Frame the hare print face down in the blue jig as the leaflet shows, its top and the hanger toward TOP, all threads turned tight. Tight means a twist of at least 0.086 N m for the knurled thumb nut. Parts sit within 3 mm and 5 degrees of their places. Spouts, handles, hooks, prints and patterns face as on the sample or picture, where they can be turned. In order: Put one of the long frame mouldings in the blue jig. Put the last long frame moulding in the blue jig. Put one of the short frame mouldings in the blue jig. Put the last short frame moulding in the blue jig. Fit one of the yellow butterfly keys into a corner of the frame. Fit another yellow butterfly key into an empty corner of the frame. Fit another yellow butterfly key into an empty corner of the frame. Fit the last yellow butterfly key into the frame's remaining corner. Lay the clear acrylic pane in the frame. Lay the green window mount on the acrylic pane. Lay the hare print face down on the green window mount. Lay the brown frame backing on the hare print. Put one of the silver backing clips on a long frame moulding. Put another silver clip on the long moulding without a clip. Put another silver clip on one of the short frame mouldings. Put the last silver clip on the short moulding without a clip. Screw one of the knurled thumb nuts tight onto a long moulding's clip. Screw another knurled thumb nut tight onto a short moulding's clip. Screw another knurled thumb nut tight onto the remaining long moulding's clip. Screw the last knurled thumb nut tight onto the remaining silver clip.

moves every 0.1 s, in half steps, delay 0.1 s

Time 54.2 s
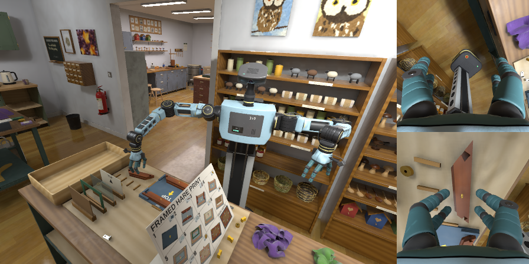C525 R411681490500600500531500595045t519469631i519531631m481531631r481469631e452599548 L647638432500600500410500457112t519566631i519434631m481434631r481566631e700598486

R500540502
R502524502
hold
hold
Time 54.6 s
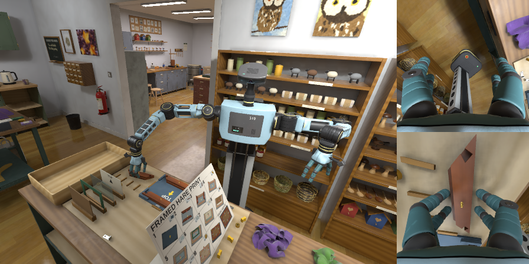C525 R410688490500600500531500595045t519469631i519531631m481531631r481469631e452602546 L647638432500600500410500457112t519566631i519434631m481434631r481566631e700598486

hold
Rt500506500i500495500m500495500r500505500
hold
Rt500506500i500495500m500495500r500505500
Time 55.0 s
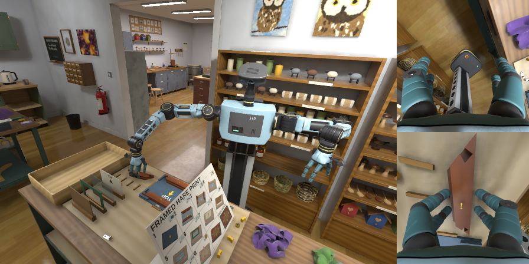C525 R410689490500600500531500595041t519472631i519529631m481529631r481471631e452602546 L647638432500600500410500457112t519566631i519434631m481434631r481566631e700598486

Rt500499500i500495500m500495500r500505500
Ri500499500m500495500r500505500
Rm500495500r500505500
Ri500501500m500501500r500506500
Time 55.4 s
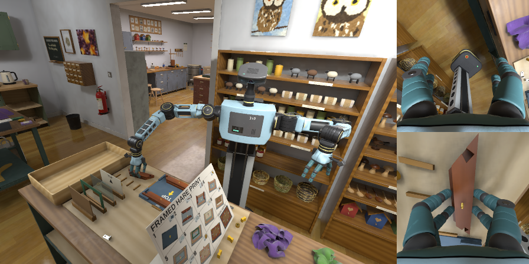C525 R411689490500600500531500595037t519473632i519526631m481525631r481476631e452602546 L647638432500600500410500457112t519566631i519434631m481434631r481566631e700598486

Rm500501500r500506500
Rt500502499i500498499m500497499r500502499
Rt500509498i500488497m500486496r500511496
R500500502500500502500t500515496i500478493m500476492r500521492
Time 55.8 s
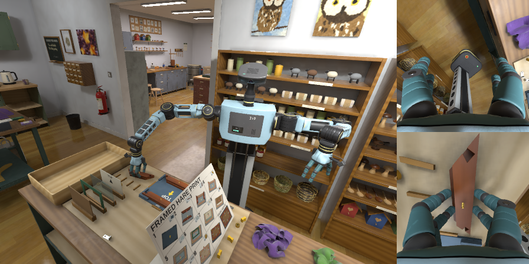C525 R410689490500600500531500595036t519474631i519526631m481525631r481478631e452602546 L647638432500600500410500457112t519566631i519434631m481434631r481566631e700598486

Rt500517495i500474490m500472489r500527489
R502498502t500514495
R502484502i500476491r500527488
R508468497500494500500r500526489
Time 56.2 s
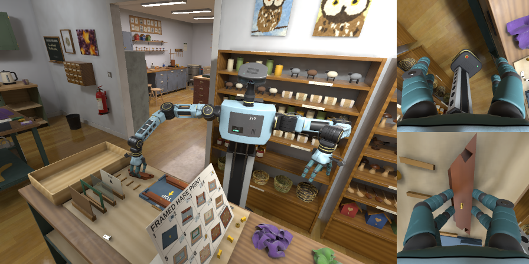C525 R410689490499600500531500595028t519478630i519522630m481522631r481478631e452602546 L647638432500600500410500457112t519566631i519434631m481434631r481566631e700598486

R526458484500472500500r500527488
R550458469500446500500
R567462459500426500500
R576466451500416500500
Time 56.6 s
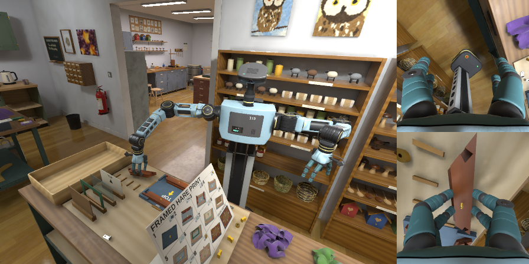C525 R415683487499600500513500599028t519478630i519522630m481522631r481478631e452600548 L647638432500600500410500457112t519566631i519434631m481434631r481566631e700598486

R578470449500414500500
R578474447500412498500
R577476445500412498500
R575480441500414498500
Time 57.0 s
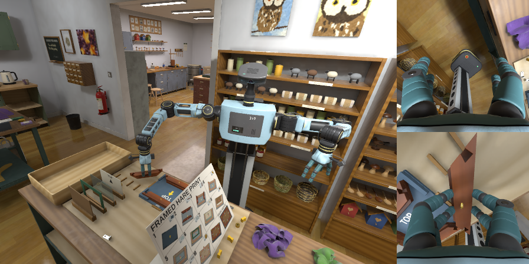C525 R427678478499600500465500594028t519478630i519522630m481522631r481478631e452599548 L647638432500600500410500457112t519566631i519434631m481434631r481566631e700598486

R573488440498416500500
R567496441498420500500
R554506452498434500500
R540512466500450500500
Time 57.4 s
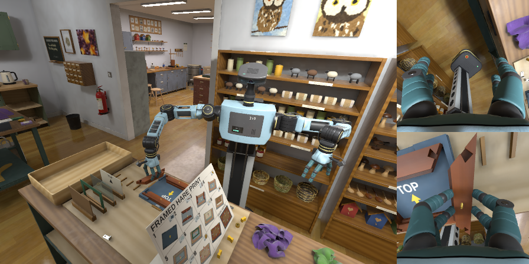C525 R439676468499600499426500567028t519478630i519522630m481522631r481478631e451604543 L647638432500600500410500457112t519566631i519434631m481434631r481566631e700598486

R522510483500470500500
hold
R502500500
hold
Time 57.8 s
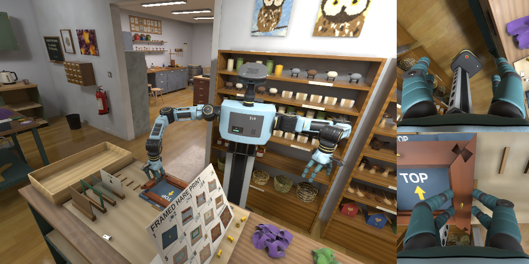C525 R443678465499600499415500553028t519478630i519522630m481522631r481478631e451608540 L647638432500600500410500457112t519566631i519434631m481434631r481566631e700598486

hold
R502508500500502498500
R504516499499502496500
R504522499499502494500
R504522501499500494500
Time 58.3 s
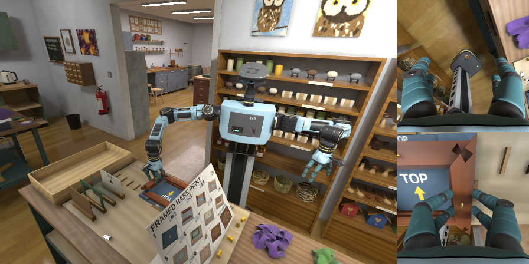C525 R443679465500600499415501553028t519478630i519522630m481522631r481478631e451608539 L647638432500600500410500457112t519566631i519434631m481434631r481566631e700598486

R504518499
R506514499
R506510499
R504510499
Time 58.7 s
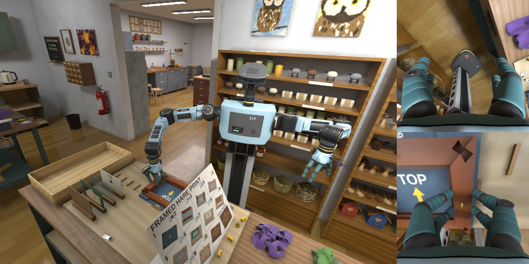C525 R443683464503600499415503553028t519478630i519522630m481522631r481478631e452610539 L647638432500600500410500457112t519566631i519434631m481434631r481566631e700598486

R502512502
R502516502
R500516502
R500514502e499498496
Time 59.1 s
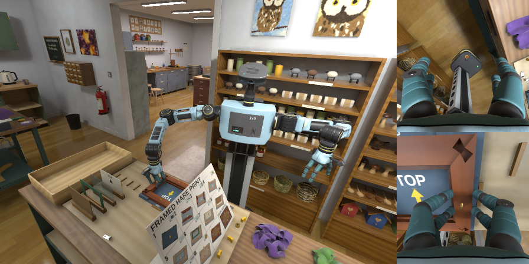C525 R444685464503600499415503553028t519478630i519522630m481522631r481478631e452610538 L647638432500600500410500457112t519566631i519434631m481434631r481566631e700598486

R500510502
R500508502
hold
hold
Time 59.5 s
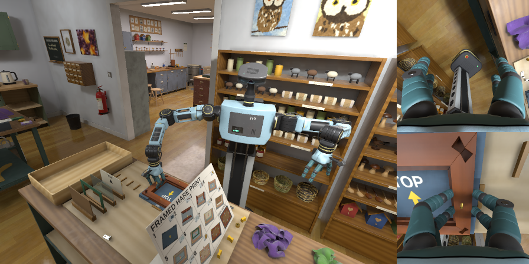C525 R444687464503600499415503553028t519478630i519522630m481522631r481478631e452610538 L647638432500600500410500457112t519566631i519434631m481434631r481566631e700598486

hold
R500500502
hold
hold
hold
R500498502
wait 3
Rt500513496i500478492m500475490r500525490
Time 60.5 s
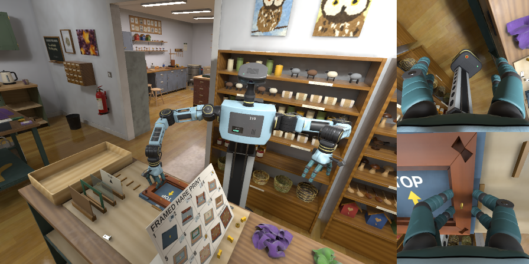C525 R444687464503600499415503553029t519477630i519523630m481523631r481478631e452610538 L647638432500600500410500457112t519566631i519434631m481434631r481566631e700598486

Rt500506498i500489497m500488496r500513496
Rt500499500i500501500m500501500r500499500
Rt500498500i500502500m500502500r500498500
Rt500496500i500504500m500504500r500496500
hold
Rt500498500
Rm500502500r500497500
Rt500499500i500501500
R500492502t500499501
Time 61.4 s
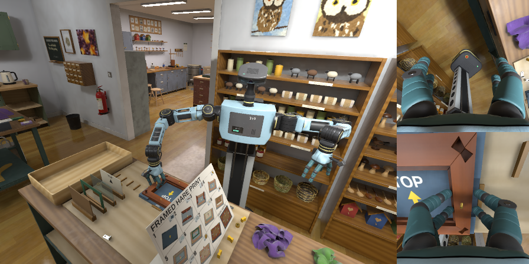C525 R444687464503600499415503553038t519473630i519527630m481527631r481473631e452610538 L647638432500600500410500457112t519566631i519434631m481434631r481566631e700598486

R502478502i500501501m500501500
R515460506500502500500t500499501
R538444509500504500500
R569434515500506500500i500501500
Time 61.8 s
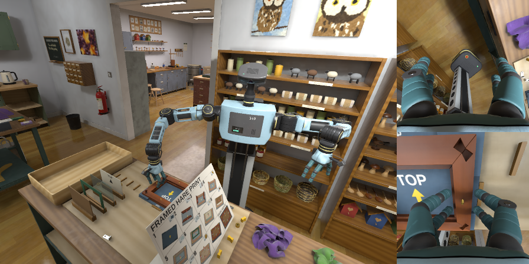C525 R445683464503600499416503554040t519472631i519528631m481528631r481472631e451609538 L647638432500600500410500457112t519566631i519434631m481434631r481566631e700598486

R597432519500508500500
R616436523500510500500
R628442521500512500500
R634448520502512500500
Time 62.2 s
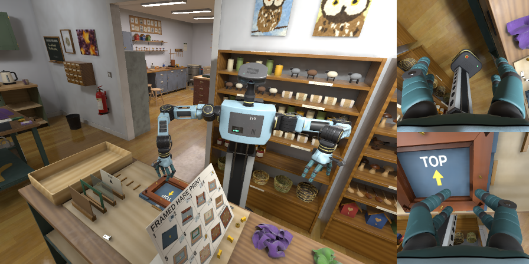C525 R457674467502600498418503557041t519472631i519529631m481528631r481472631e451604542 L647638432500600500410500457112t519566631i519434631m481434631r481566631e700598486

R635454516502512498500
R639462511502512498500
R641468509502512498500
R642476505502512498500
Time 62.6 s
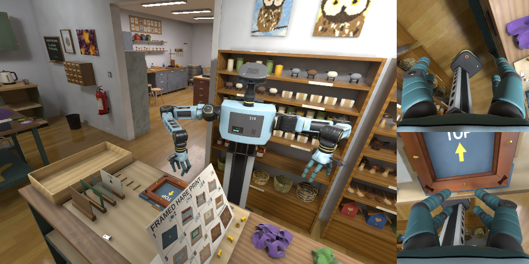C525 R482665469502600499422502563041t519472631i519529631m481528631r481472631e451605541 L647638432500600500410500457112t519566631i519434631m481434631r481566631e700598486

R643480499502512498500
R643488495502512500500
R642494489500512500500e536570378
R641500483500512500500
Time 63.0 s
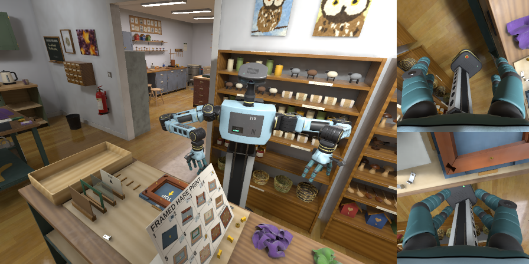C525 R505662469501600499427502568041t519472631i519529631m481528631r481472631e453615528 L647638432500600500410500457112t519566631i519434631m481434631r481566631e700598486

R640504477500512498500e561550369
R639510469500512498500e569526366
R636516461500512500500e577510368
R631522452500512500500e584496376
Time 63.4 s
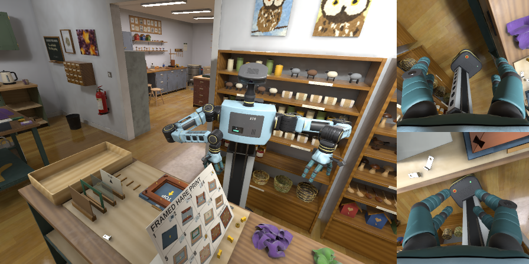C525 R525663465501600500431501573041t519472631i519529631m481528631r481472631e462624506 L647638432500600500410500457112t519566631i519434631m481434631r481566631e700598486

R623526443500512500500e592496389
R616530432500512500500e598500404
R608532421498512498500
R597534408498512498500
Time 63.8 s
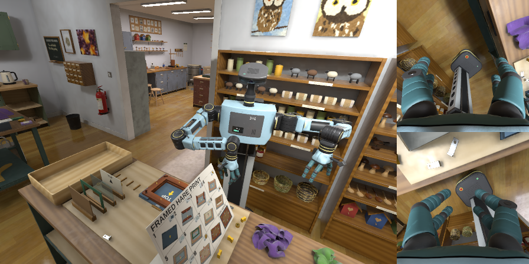C525 R548668454500600500437500578041t519472631i519529631m481528631r481472631e477624486 L647638432500600500410500457112t519566631i519434631m481434631r481566631e700598486

R583534396498512498500
R563534384498512498500
R545530373498512498500
R527526371498512498500
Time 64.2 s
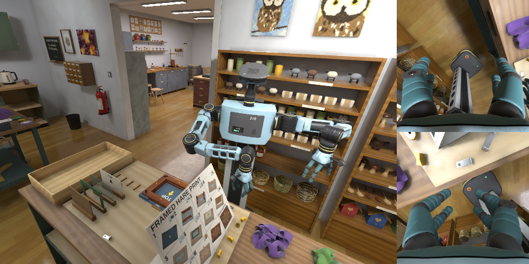C525 R562673437500600501442499582041t519472631i519529631m481528631r481472631e494624476 L647638432500600500410500457112t519566631i519434631m481434631r481566631e700598486

R511520375496512499500
R500514395496510499500
R493510420496508499500
R491504449
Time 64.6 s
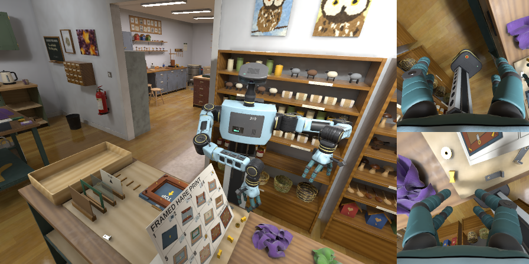C525 R565677418500600501447499585041t519472631i519529631m481528631r481472631e508621470 L647638432500600500410500457112t519566631i519434631m481434631r481566631e700598486

hold
hold
R496500499
hold
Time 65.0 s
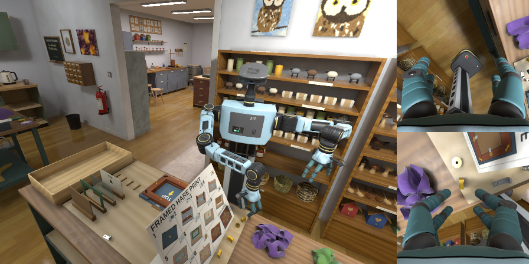C525 R564677413500600500449500586041t519472631i519529631m481528631r481472631e512620469 L647638432500600500410500457112t519566631i519434631m481434631r481566631e700598486

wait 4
R496498503
hold
hold
hold
R498512502t500508500i500493500m500493500r500507500
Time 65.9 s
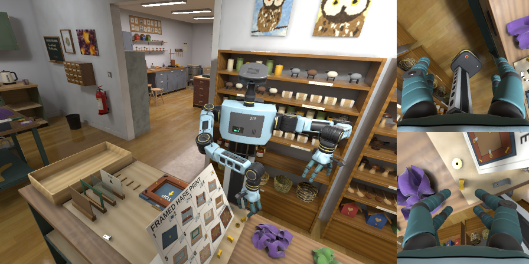C525 R564677412500600500449500586041t519472631i519529631m481528631r481472631e512620469 L647638432500600500410500457112t519566631i519434631m481434631r481566631e700598486

R500526500t500503500i500497500m500498500r500503500
R500544500500502500500t500508498i500488498m500489498r500511498
R502554500t500506500i500495500m500495500r500505500
R500550502t500505500i500495500r500505500
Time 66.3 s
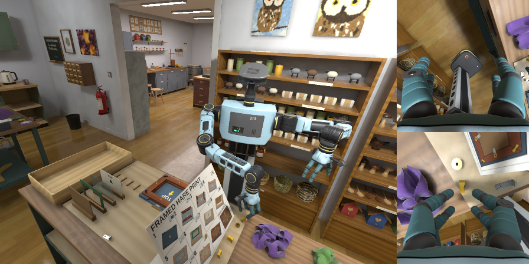C525 R564682412500600500449500586027t519478631i519522631m481522630r481478630e513621470 L647638432500600500410500457112t519566631i519434631m481434631r481566631e700598486

R500540502500500500500t500503501i500497501m500497501r500503501
R498522502t500501500i500499500m500499500r500501500
R498510502t500508497i500489496m500489496r500511496
Rt500501500i500498500m500498500r500502500
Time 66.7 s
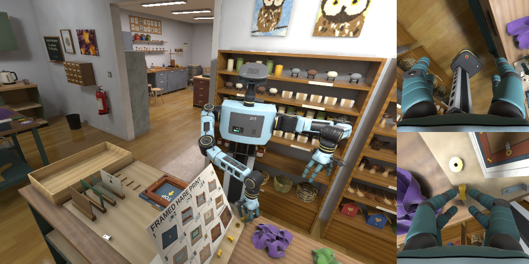C525 R564688412500600500449500586020t519482631i519518631m481519631r481482631e515623470 L647638432500600500410500457112t519566631i519434631m481434631r481566631e700598486

Rt500504498i500494498m500494498r500506498
Rt500497502i500503502m500504502r500496502
Rt500498501m500502501r500497501
Rt500502501i500498501m500499501r500502501
Rt500505500m500497501r500503501
Ri500495500r500504500
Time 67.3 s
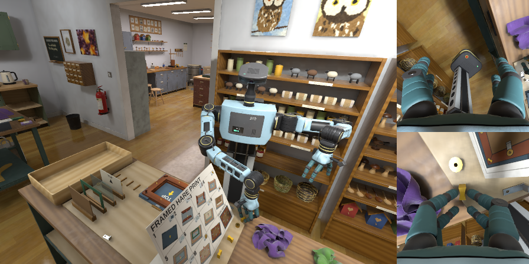C525 R564689412500600500449500586015t519485631i519515631m481516630r481485631e515624470 L647638432500600500410500457112t519566631i519434631m481434631r481566631e700598486

Rt500505500i500496500m500496500r500504500
Rt500505500i500496500m500495500r500505500
Rt499500500i500501500m500495500
Rt500499500m500496500r500504500
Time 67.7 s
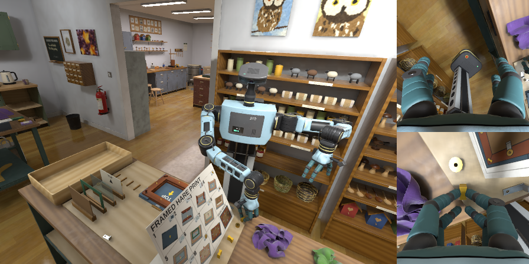C525 R564689412500600500449500586005t519490632i519511631m481510631r481490631e515624470 L647638432500600500410500457112t519566631i519434631m481434631r481566631e700598486

Rm500495500r500505500
Rt500505498i500493498m500494498r500505498
Rt500515493i500478489m500481489r500519489
Rt500523487i500467479m500470478r500530478
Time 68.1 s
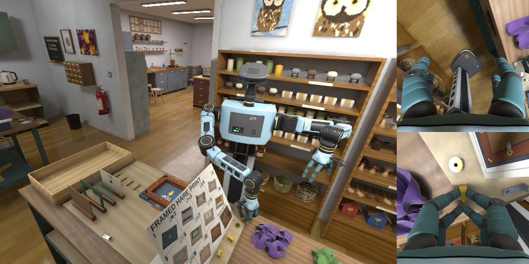C525 R564689412500600500449500586004t519491631i519511631m481507631r481494631e515624470 L647638432500600500410500457112t519566631i519434631m481434631r481566631e700598486

Rt500524485i500464475m500467474r500533474
R499490504m500468476r500532476
R501476506t500523487
R507464523500502500500
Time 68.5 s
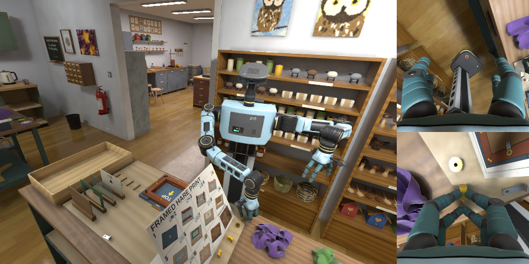C525 R564688412500600500449500586001t519493630i519509630m481505630r481495630e515624470 L647638432500600500410500457112t519566631i519434631m481434631r481566631e700598486

R519462552500504500500
R526466585500506500500
R521470612500506500500
R503472627500508500500e433526525
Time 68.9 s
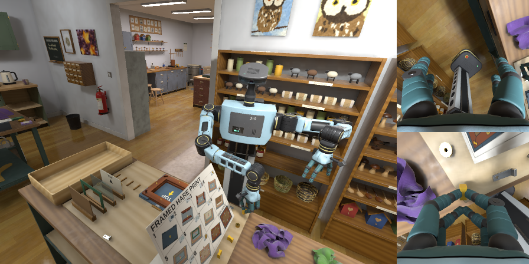C525 R567683418500600500451500587001t519493630i519509630m481505630r481495630e510623471 L647638432500600500410500457112t519566631i519434631m481434631r481566631e700598486

R475474631502508500500
R448476624502508500500
R425480613504508499500
R407482601504508499500
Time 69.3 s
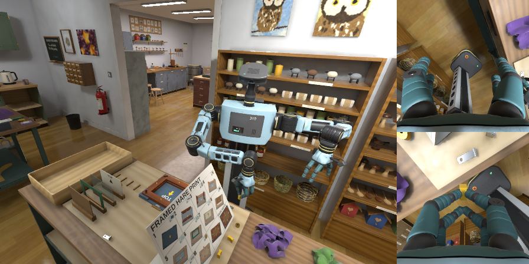C525 R564678441500600498455502589001t519493630i519509630m481505630r481495630e498627476 L647638432500600500410500457112t519566631i519434631m481434631r481566631e700598486

R393486591504510501500
R386488580502510502500
R379492573502508502500
R374492566502508502500
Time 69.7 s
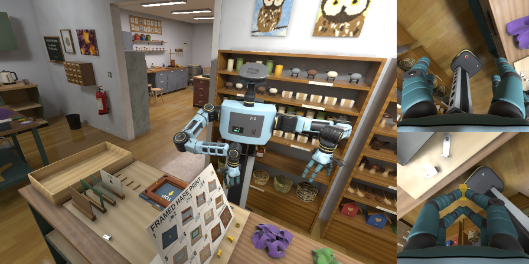C525 R547676455500600499460501591001t519493630i519509630m481505630r481495630e480627486 L647638432500600500410500457112t519566631i519434631m481434631r481566631e700598486

R371494560502508502500
R368496554502508502500
R368496550502508500500
R367498546502508500500
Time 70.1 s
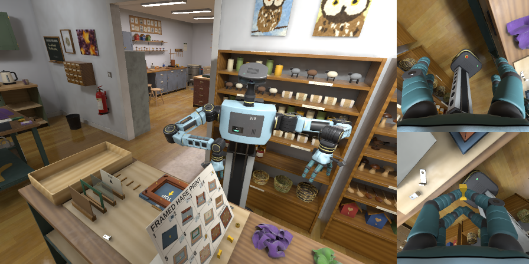C525 R529675463500600499463501593001t519493630i519509630m481505630r481495630e463623503 L647638432500600500410500457112t519566631i519434631m481434631r481566631e700598486

R365498545502508502500
R364498541502508502500
R366500538502508502500
R366500536500510502500
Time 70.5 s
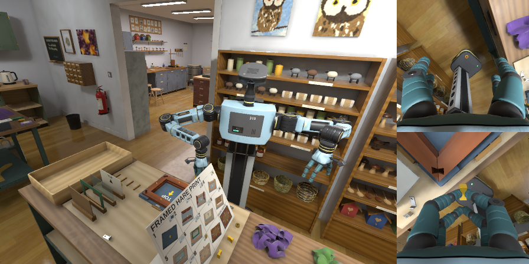C525 R504674471501600500468500595001t519493630i519509630m481505630r481495630e453614524 L647638432500600500410500457112t519566631i519434631m481434631r481566631e700598486

R365500534500510502500
R365502534500508502500
R365504534500508500500
R371506534500508500500
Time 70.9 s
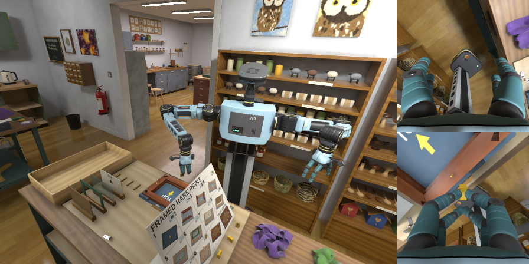C525 R482675476500600500473500596001t519493630i519509630m481505630r481495630e451603542 L647638432500600500410500457112t519566631i519434631m481434631r481566631e700598486

R379506533500508502500
R399506530500506502500
R425506524500504502500
R452506519
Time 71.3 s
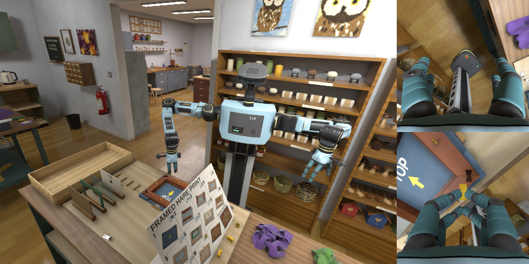C525 R463676481501600500477500597001t519493630i519509630m481505630r481495630e453596552 L647638432500600500410500457112t519566631i519434631m481434631r481566631e700598486

hold
hold
hold
R500498502
hold
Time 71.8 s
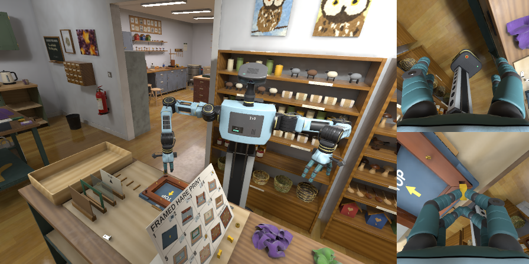C525 R459677483500600500477500597001t519493630i519509630m481505630r481495630e454595554 L647638432500600500410500457112t519566631i519434631m481434631r481566631e700598486

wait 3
R502500502t500522488i500465474
hold
hold
R504510499
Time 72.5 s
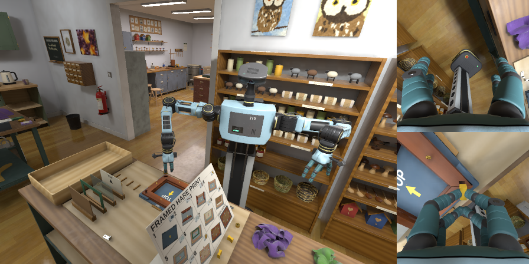C525 R459677483500600500477500597001t519492630i519509630m481505630r481495630e454595554 L647638432500600500410500457112t519566631i519434631m481434631r481566631e700598486

R504520497502502502500
R504528497504502501500
R502528498
R502524500
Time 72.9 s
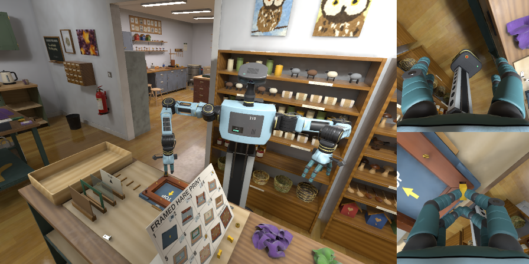C525 R459680483500600502478498598001t519492630i519509630m481505630r481495630e453596553 L647638432500600500410500457112t519566631i519434631m481434631r481566631e700598486

R502520502
R502518502
R500520502
R500524502
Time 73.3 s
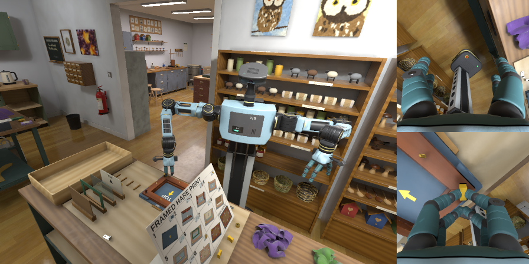C525 R459682482499600502478498598000t519492630i519509630m481505630r481495630e453597551 L647638432500600500410500457112t519566631i519434631m481434631r481566631e700598486

R500528502t500523486i500466476
R500528502
hold
hold
